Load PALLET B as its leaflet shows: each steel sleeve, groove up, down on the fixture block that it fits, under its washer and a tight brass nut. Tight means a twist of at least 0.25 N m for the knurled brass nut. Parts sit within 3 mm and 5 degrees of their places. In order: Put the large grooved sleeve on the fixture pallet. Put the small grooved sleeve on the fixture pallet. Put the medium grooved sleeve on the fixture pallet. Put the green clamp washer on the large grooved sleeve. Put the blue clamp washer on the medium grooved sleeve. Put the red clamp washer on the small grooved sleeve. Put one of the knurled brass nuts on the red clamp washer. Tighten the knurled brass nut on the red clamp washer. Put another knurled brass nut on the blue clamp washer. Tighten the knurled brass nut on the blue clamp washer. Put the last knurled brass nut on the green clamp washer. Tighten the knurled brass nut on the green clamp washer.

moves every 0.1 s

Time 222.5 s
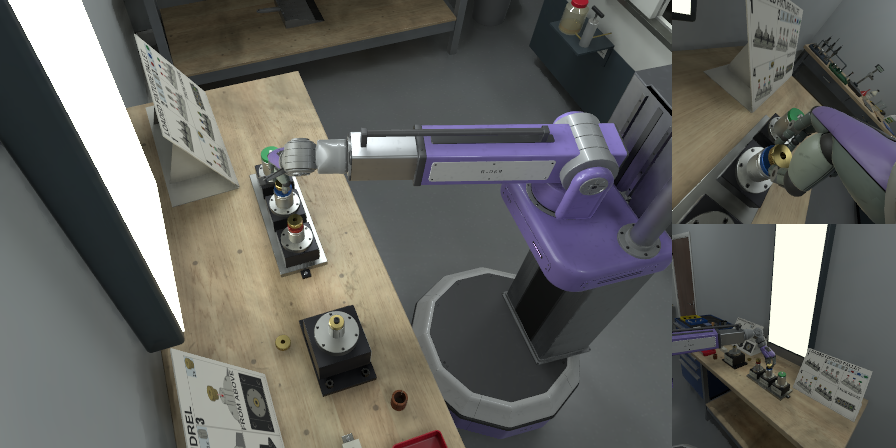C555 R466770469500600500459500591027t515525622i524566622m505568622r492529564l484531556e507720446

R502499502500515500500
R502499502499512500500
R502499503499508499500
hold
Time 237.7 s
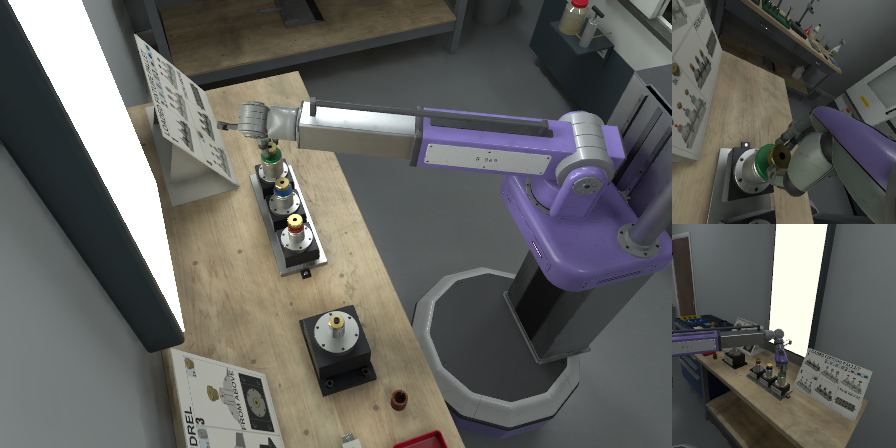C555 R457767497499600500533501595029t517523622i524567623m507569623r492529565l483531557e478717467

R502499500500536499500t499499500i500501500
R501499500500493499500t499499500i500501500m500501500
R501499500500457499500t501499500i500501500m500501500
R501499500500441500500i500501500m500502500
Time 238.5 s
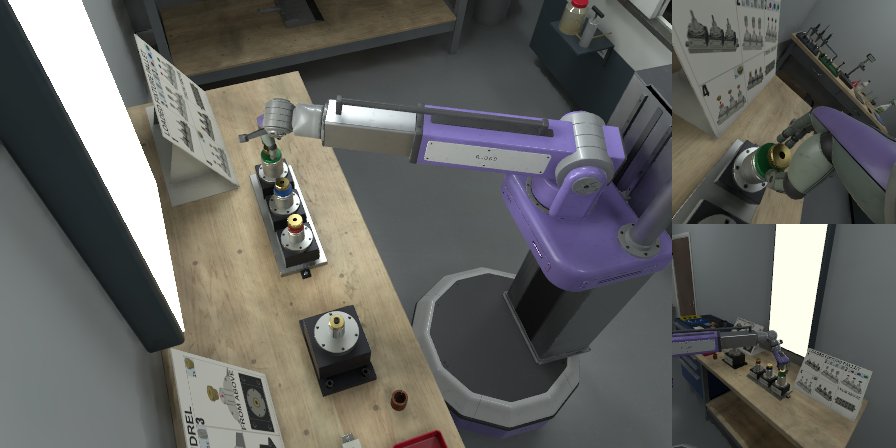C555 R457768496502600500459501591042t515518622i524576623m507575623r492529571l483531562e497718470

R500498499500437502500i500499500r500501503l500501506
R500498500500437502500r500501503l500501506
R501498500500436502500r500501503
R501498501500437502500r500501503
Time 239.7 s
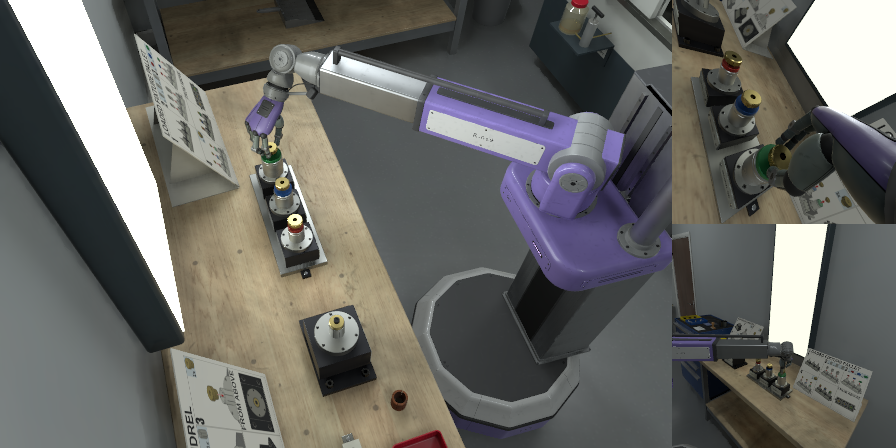C555 R458767496500600500444500417030t516523622i524568623m506570622r492531578l482532570e493718511

Rt502530488i498485496m499486495r500499496l502499496
R499498500500504500500t503532487i498484496m500486495r500499496l502499496
R499499500501522500500i498484496m500485495r500499496l501500496
R499499500501544500500t502530488m500486495r500499496l501499496
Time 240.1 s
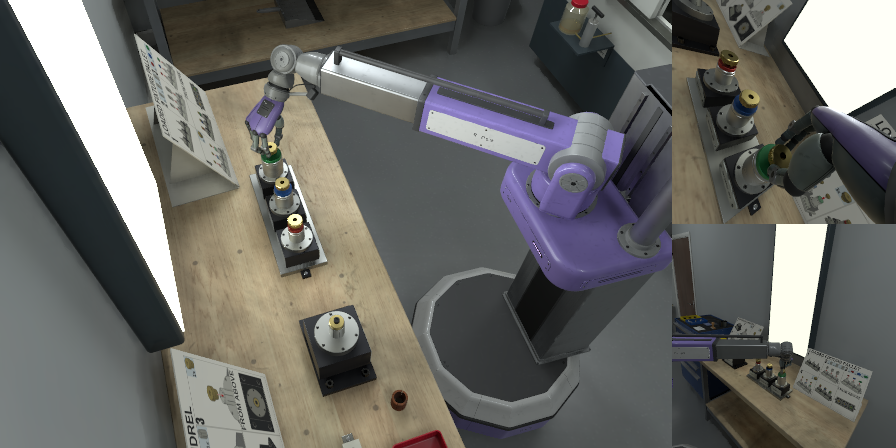C555 R458768496501600500436500423027t516525622i524566623m506569622r492530573l483531564e495718510

R499499500501558501500t501527490i498486497m499488496r500499496l501499496
R499499501500562501500t501522492i498489497m499491497r500499496l501500496
R500499501501562501500t501518494i499492498m500493498r500499496l500500497
R500499501501562501500t500514496i499494498m500495498r500499496l500500498
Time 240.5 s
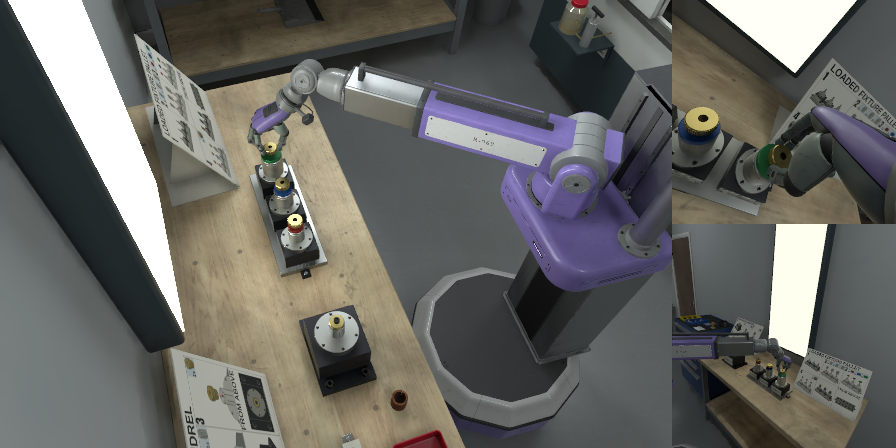C555 R457768496501600499402501481028t516525622i524566623m506569622r492529569l484530560e508718494

R500499501501563501500t500511497i499495499m500496499r500499496l500500498
R500499502501562500500t500510498i499494499m500495499r500500496
R501499502501563500500t501514496i498492499m500492498l500501499
R501499502502562500500t502518495i498489498m500490497
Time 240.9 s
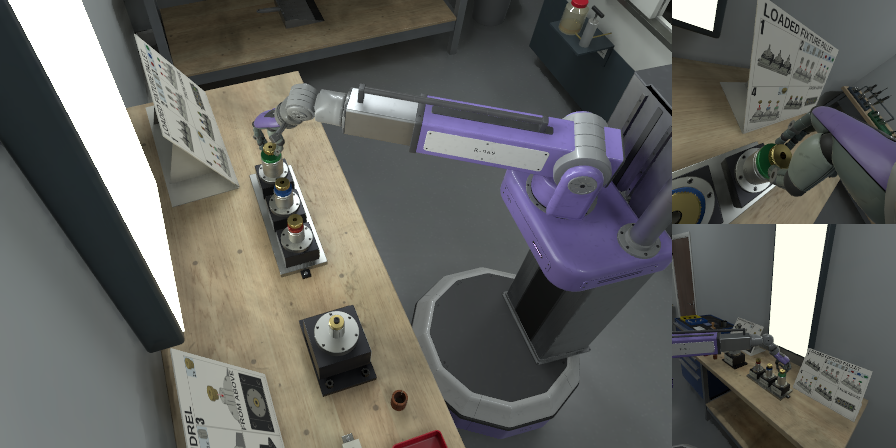C555 R457768496500600498427502568029t515525622i524567623m507570622r492528565l483531557e505718476

R502499502502562499500i498490498m499491497r499501498
R502499502501562499500t501516495
R502499501501563499500t500515496i499491498m499493498
R503499501500562499500t499511497i499494499m500495499r500500499
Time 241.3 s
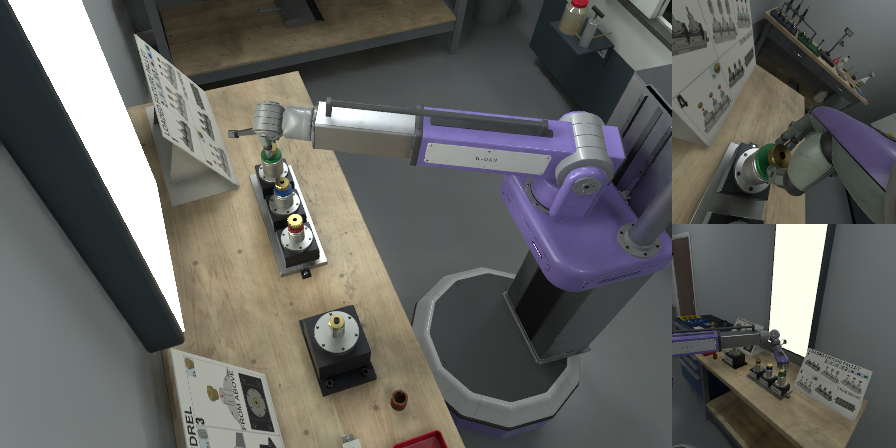C555 R457768497499600500502501600028t517524622i524567623m506569622r492529564l483531556e486718467

R503499500500561499500t500504499i500498500m500499500
R503499500500554499500t500500499i500501500m500501500r500499500
R502499500500515499500t500500499r500499500
R501499501500473499500t501500500i499501500m500502500r500501500
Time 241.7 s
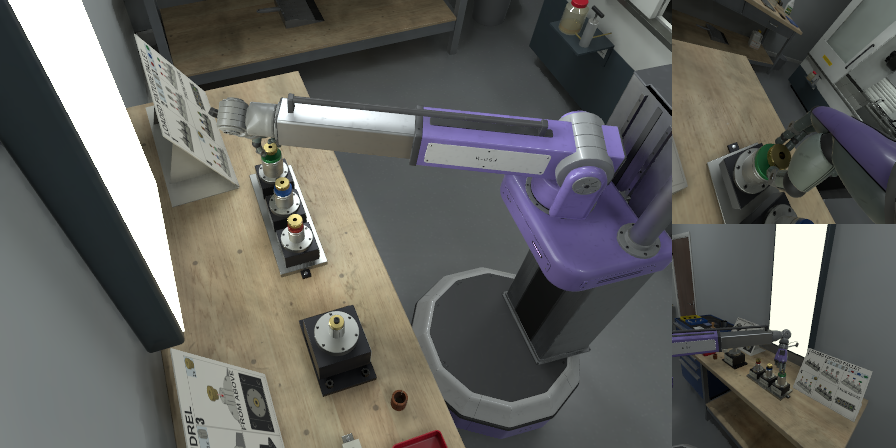C555 R457768497499600500560500580032t516522622i524569623m506570622r492528565l483531556e469718469

R501499500500446499500t501500500i499501500r500501500
R500499500500438500500t500498500i500503500m500504500
R500499500500436500500t499497500i500504500
R500498500500436501500m500502500r500500499
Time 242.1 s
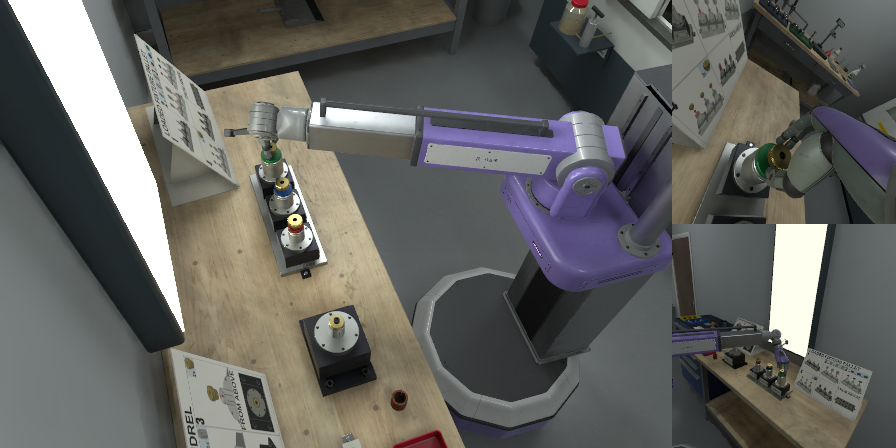C555 R457768497501600499489501599037t517520622i524571623m506574622r492529565l483531557e489718467

R501498499500436501500t499499500i500504500r500500503l500499505
R501498499500437502500l500499507
R501498499500437502500t499501500m500501500r499501510l500500506
R500498500500437502500t499501500l500501509
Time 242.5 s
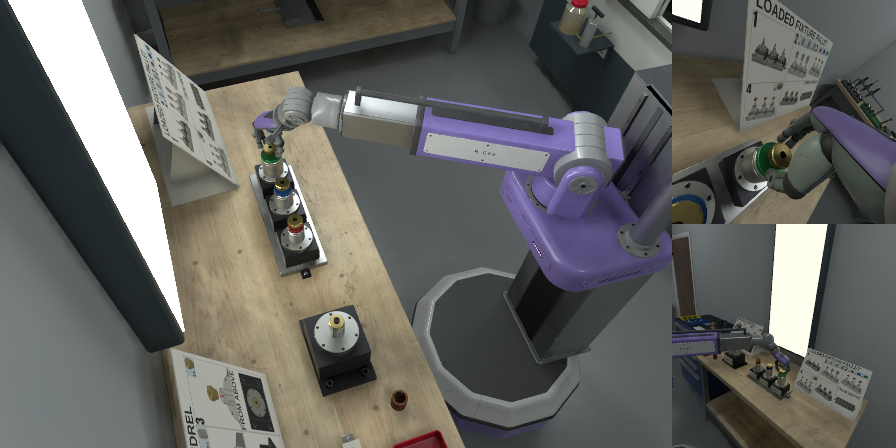C555 R457768496502600500425502566040t516519622i524575623m506574622r492529569l483530561e506718478

R500498500500437502500r499502506
R501498500499438502500r500501503l500501503
R501497500499437502500r500501502l500501502
R500497500499437502500t500501500i500496500m500499500l500501503
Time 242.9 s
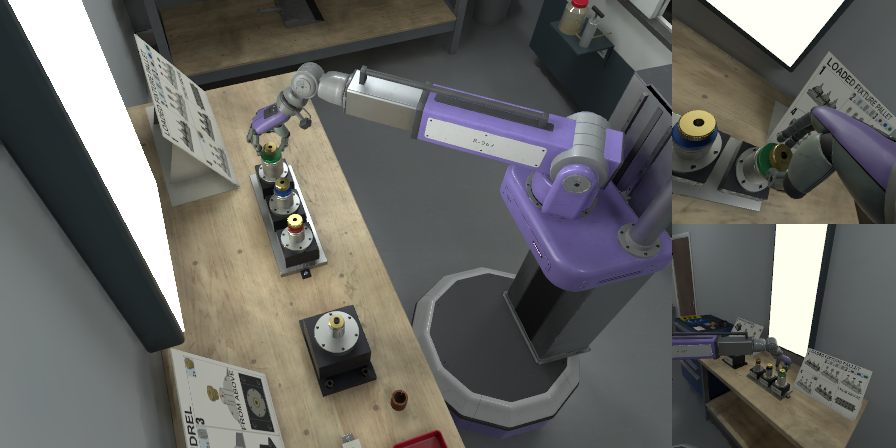C555 R458768496502600501402502479040t515520622i524575623m506575622r491531577l483531568e507718496

R500498500499437501500t500505500i500493500m500496500
R500499500498441501500
R500498501498461501500m500496500
Rt499500500i500498500m500499501
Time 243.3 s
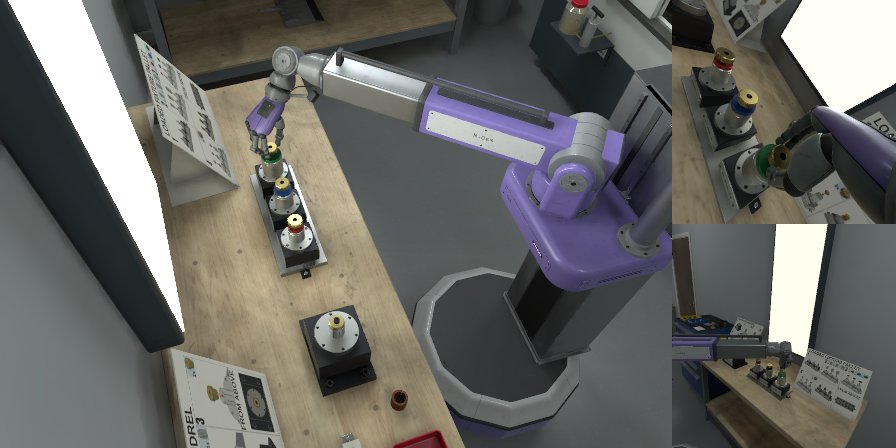C555 R457768496500600500441500419033t516522622i524569623m506571622r491531578l482532570e494718510

R500498500499496500500t500510498i499494499m500497499r500499498l500501500
Rt501523493i498487497m500491497r500499496l501500497
Rt502532488i498483496m500486495l501499496
Rt502528489i498485496m500489496r500499496
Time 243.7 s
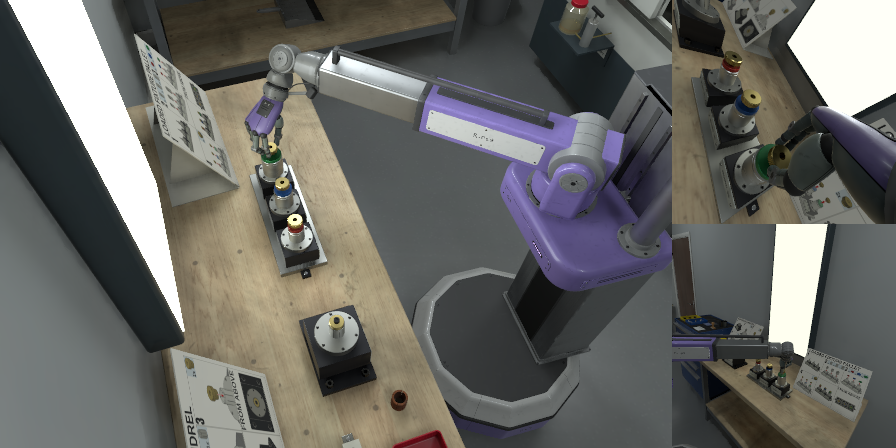C555 R457768496500600499444500417028t516524622i524566623m506569622r491531576l483532567e493718511

R500499499501512500500t502526491r500499496l501499496
R500499499501534500500t501523492i498487497m499491497r500499496l501500496
R500499500501552500500t501520494i498489498m499493498r500499496l501500496
R500499500500561501500t501517495i498491498m500495499r500499496l501500496
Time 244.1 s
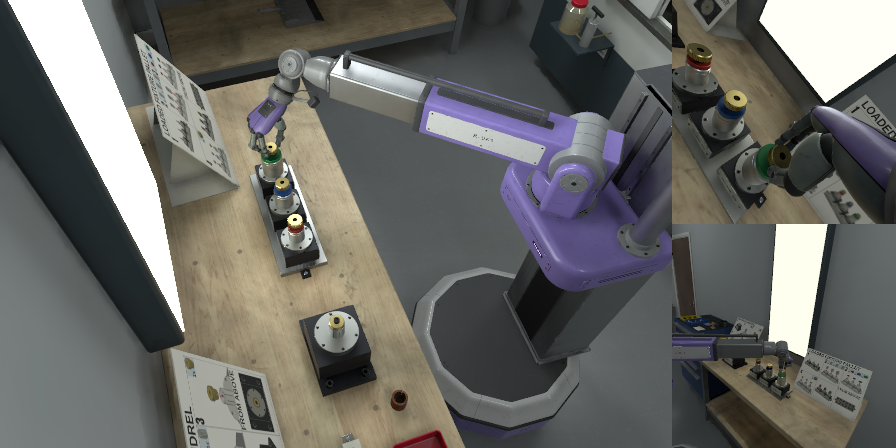C555 R457768496501600500418501443028t515524622i524566623m506569622r492530572l483531562e501718505

R500499501500562501500t501513496i499492498m500496499r500499496l501500496
R500500501501562501500t501510498i499494499m500498500r500499496
R500499501501562501500t502507498i499495499r500499496l500500498
R500499501502562501500t502508498i498494499r500500496
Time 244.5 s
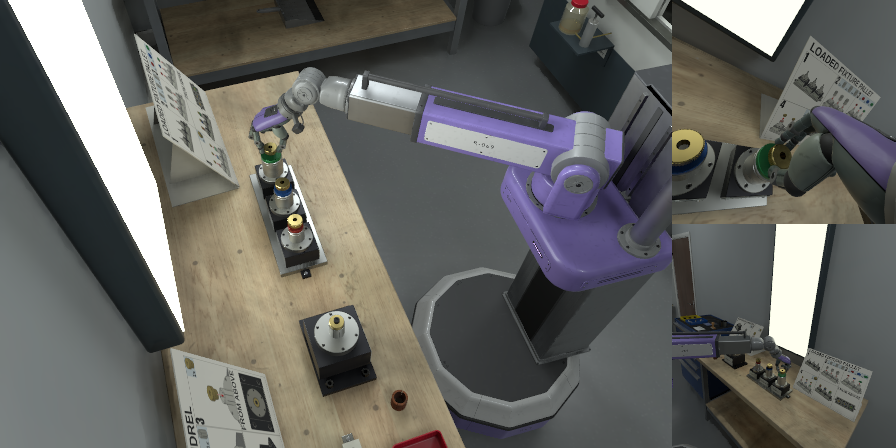C555 R457768496501600499402501522029t515524622i524567623m506570623r492528568l484531558e509718487

R501499501501563500500m500497499
R501499501501563500500i499493499l500500501
R501499502501563500500t502510498i499492499m500496499r500501497l500500501
R502499501502563499500t502511497i499491498m500495498
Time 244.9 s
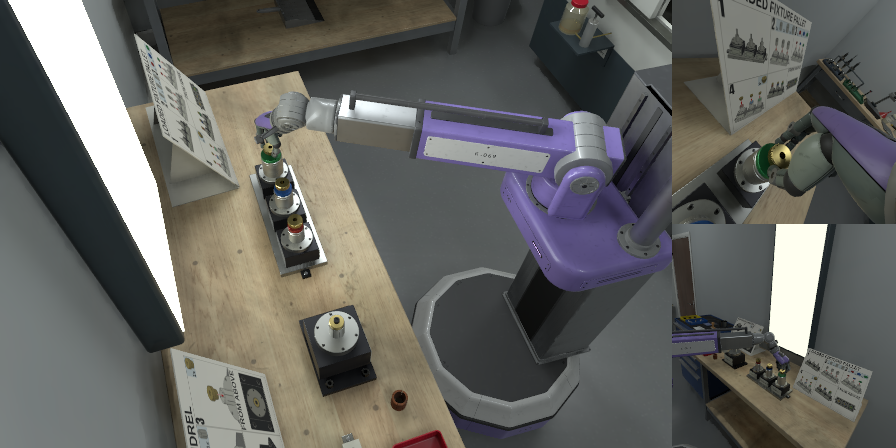C555 R457768496499600498451501587029t516524622i524567623m506570623r492529566l483531557e499718471

R502499501501563499500l501500500
R502499501501564499500t501510498i498493499m500497499
R502499501501562499500t500505499i499496500m500499500r500500499l501500500
R502499500500561498500t499500500i500500501m500500501r500500501l500500501
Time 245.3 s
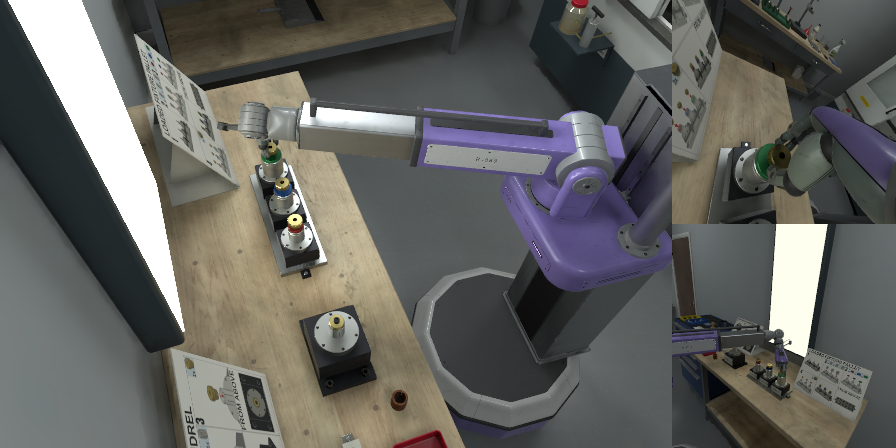C555 R457768497498600500532501595030t516523622i524567623m506569622r492529565l483531557e478718467

R502499500500536498500t500499500i500501500m500501500
R501499500500493498500i500502500m500501500
R502499500500457499500t501499500m500502500r500500499
R501499500500442500500i500502500m500502500r500500499
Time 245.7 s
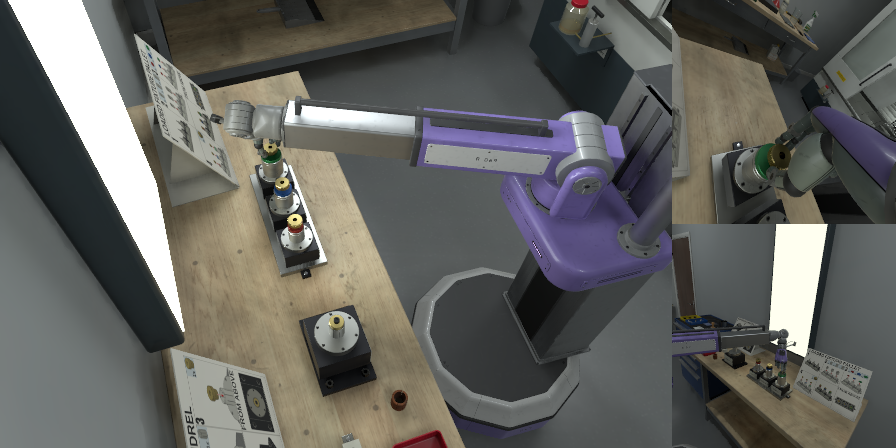C555 R457768497500600500539500592033t516522622i525569624m506571623r492529566l483531557e475718467

R501499500500437500500t500496500i500505500m500505500r500500501l500500502
R500499500500437500500t499496500i500510500m500503500r499500503l500500506
R501499500500437501500t499498500i499506499l500500505
R500498500500437501500t499501500i499502499r499502509l500501509
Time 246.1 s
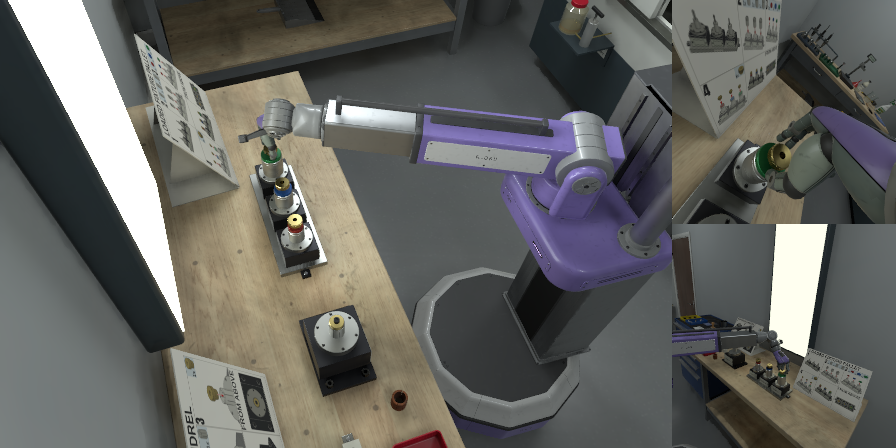C555 R457768496502600499468501595042t516518622i525576624m506575623r492529568l483531560e496718470

R501498500500437502500i499498499l500501505
R501498500500438502500m500501500r500502506l500501505
R501499500500438502500r500501503
R500498500499437501500l500501504
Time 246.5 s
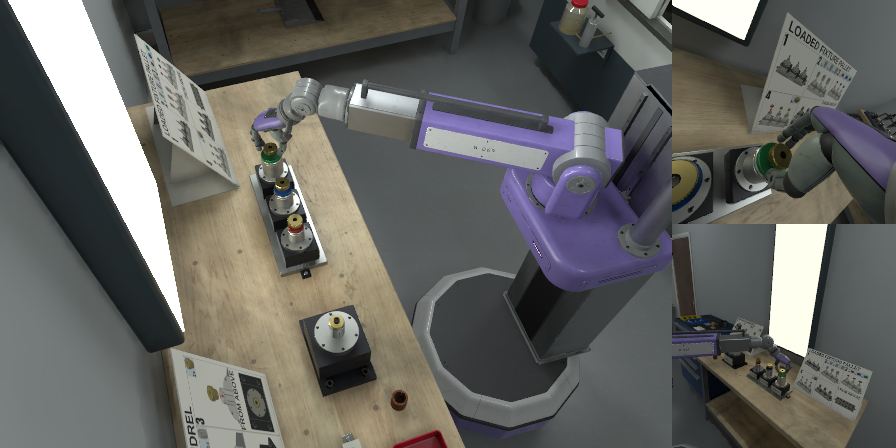C555 R457768496502600501405501530040t515520622i524575623m506575623r491531577l482532567e509718484

R500498500499437501500
R500498501499437501500
R501499500499437501500t500504500i500497500m500496500
R501499500498438501500t500505500i500495500m500495500
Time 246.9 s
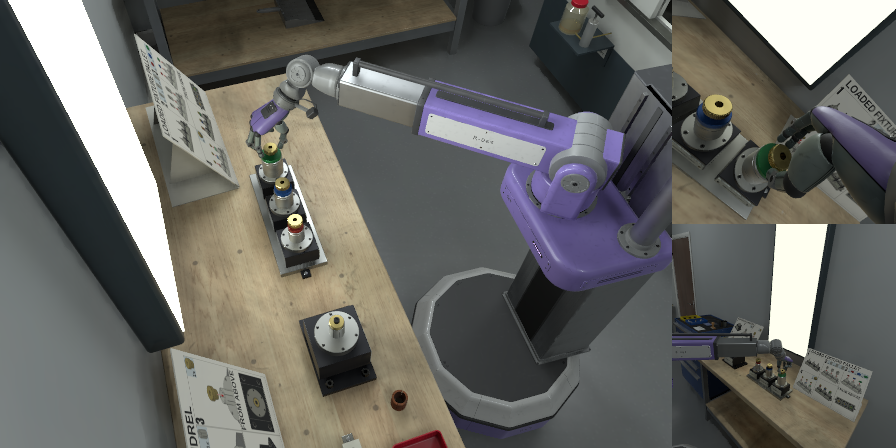C555 R457768496501600502414502450039t515521622i524575623m506575623r491532578l482532570e503718503

R501498500498450500500t500505500
R500498501498473500500t499500500i500495500m500496500
Rt500511497m500496498r500499498l501500500
Rt501523492i499491498m500490496r500499496l501499497
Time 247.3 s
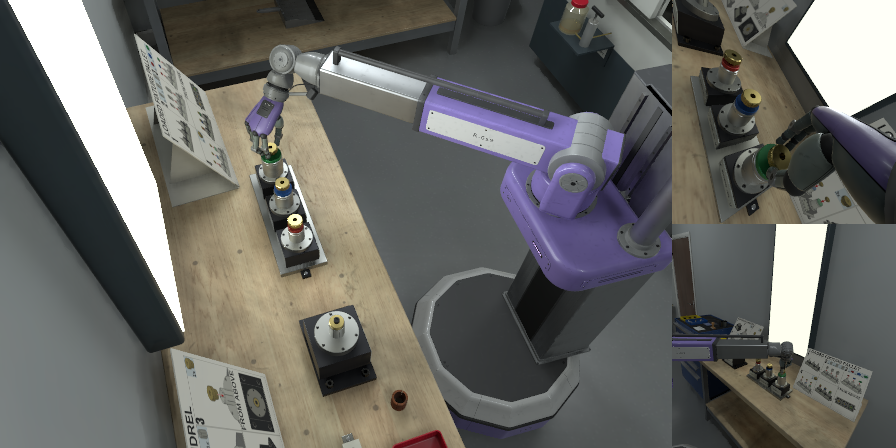C555 R457768496500600500444500417032t516522622i524569623m506569623r491531578l482532570e493718511

Rt503530488i499488497m500487495l501499496
R500499499500503500500t502527490i499489497m500488496r500499496l501499496
R500499499500522500500t502528490i498488497m500487496r500499496l502500496
R500499499500544500500r500499496l502500496
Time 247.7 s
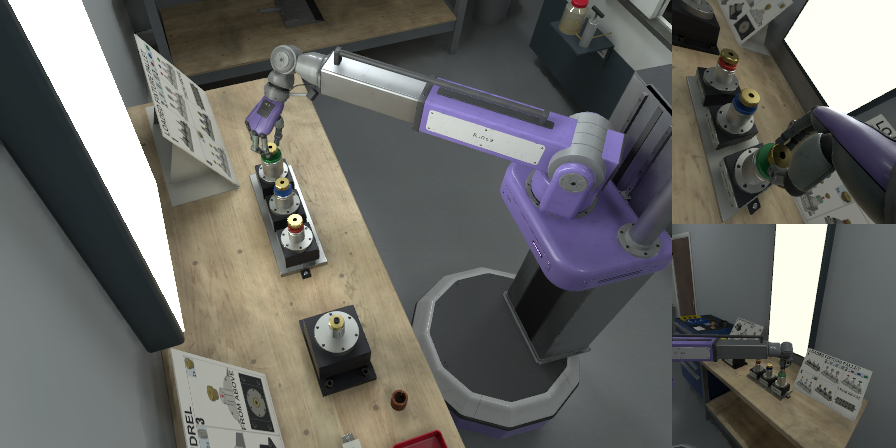C555 R457768496501600500436500423028t516525622i524567622m506568622r492530574l483531565e495718510

R500499500500558500500t502527490i498489497r500499496l501500496
R499499500500562501500t503524492i499491498m499489496r500499496l500499496
R500499500501562501500t503521493i499492498m500490497r500499496l500499497
R500499500501563501500t502520494i499493499m500491497r500499496l500500497
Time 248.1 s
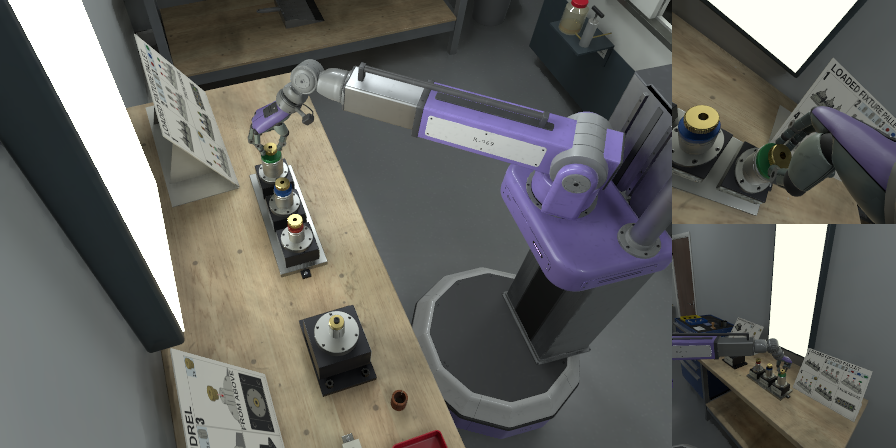C555 R457768496501600499400501491028t515525622i524568622m506569622r492529569l484530560e508718495

R500499501501563501500t502518495r500499496
R500499501501562501500r500500496
R500499501501563500500t502517495m499491497l500501499
R500499501501564500500t501515496i498493499m499492498r500500497
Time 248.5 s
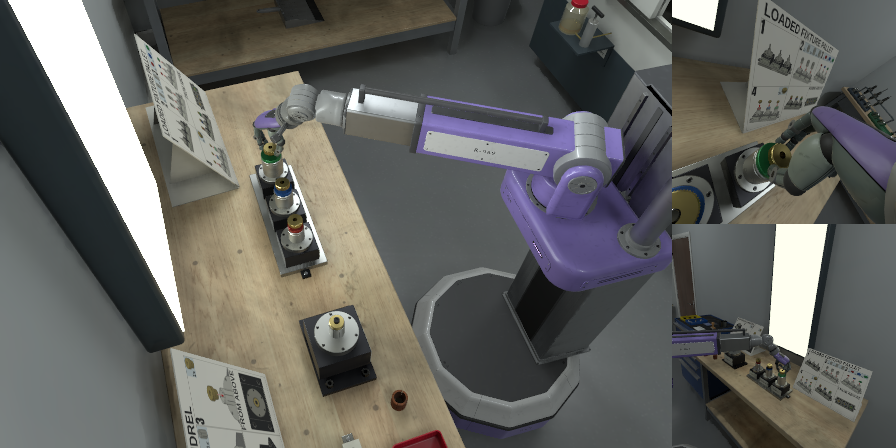C555 R457768496500600498426501568028t516525622i524568623m506569622r492528566l483531557e505718476

R501499501501563500500t501514496i499494499r500500497
R501499501501563499500t501511497i499496499m500495498r500500498
R502499501501562499500t500504499i500498499m500498499r500501500
R502499501501556499500t499500500i500499500m501500500r500500501
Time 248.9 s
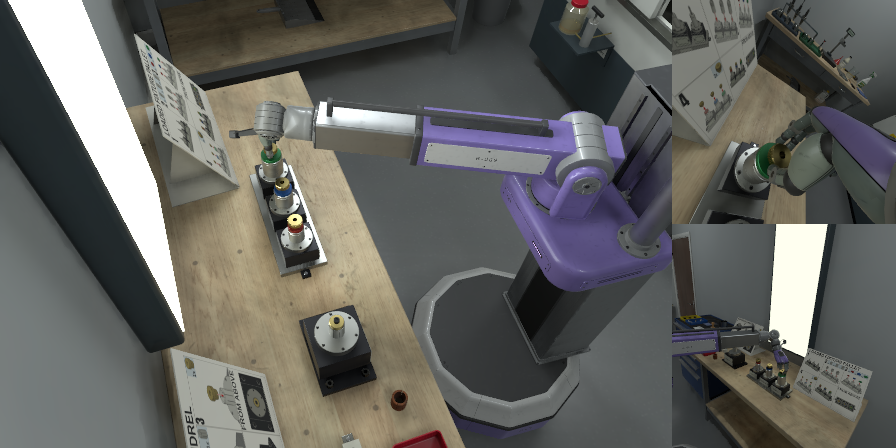C555 R457768496499600499501501600029t516524622i524569623m506569622r492529565l483531556e487718467

R502499501501522499500t500499500i500501500m500501500
R501499501500484499500m500501500
R501499501500455499500t501500500i500501500m500501500
R500499500500444500500t500498500i500503500m500503500
